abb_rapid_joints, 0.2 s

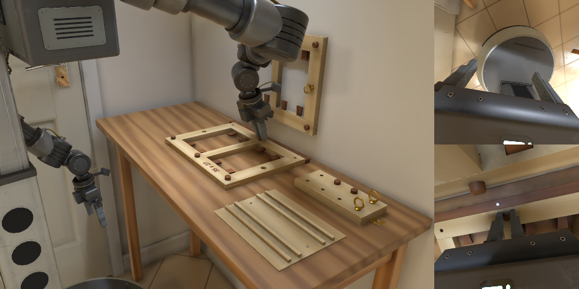R joints 67 21 -95 82 -64 -37 152, 580 -161 835, 34 -4 -94, -12 -99 0, 14. L joints -30 -4 -3 78 -4 -42 3, 139 172 540, 11 -15 -98, 0 -99 15, 110. Torso joints 831. Base. Camera -198 -891 1270, 58 71 -41, 77 -63 0
T_ROB_R: MoveAbsJ [67.3,20.6,-94.8,82.0,-64.3,-37.3,151.7], vmax, fine, tool0;
T_ROB_R: g_MoveTo 14.4;
T_ROB_L: MoveAbsJ [-30.0,-4.3,-2.9,77.8,-4.3,-41.6,3.5], vmax, fine, tool0;
T_ROB_L: g_MoveTo 110.0;
Set_torso [830.6];
Set_base [0.0,0.0,0.0];

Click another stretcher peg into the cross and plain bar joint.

T_ROB_R: MoveAbsJ [67.0,20.5,-94.9,81.3,-63.6,-37.1,151.1], vmax, fine, tool0;
T_ROB_R: g_MoveTo 0.4;
T_ROB_L: MoveAbsJ [-30.0,-4.3,-2.9,78.0,-4.3,-41.8,3.5], vmax, fine, tool0;
Set_base [-0.1,0.0,0.0];
